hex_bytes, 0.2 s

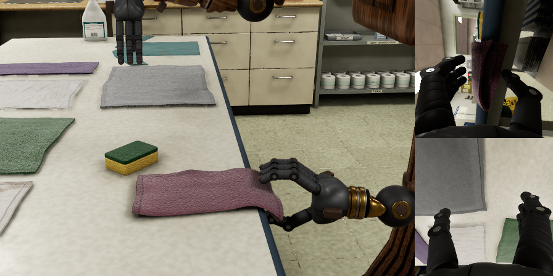R -201 279 1320, 0 100 0, 8 0 -100, 126, tips 0 -75 145, 23 74 147, 0 74 147, -23 74 147. L 108 445 832, -99 -4 13, -4 100 1, 68, tips 0 44 145, 23 -42 147, 0 -41 146, -23 -42 146. Camera 433, 0 37 93, 100 1 0

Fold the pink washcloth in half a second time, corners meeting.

8008008008008008000008008008008008008008008008008008008007E17EF872800800800765800800800800800800800800800800800800
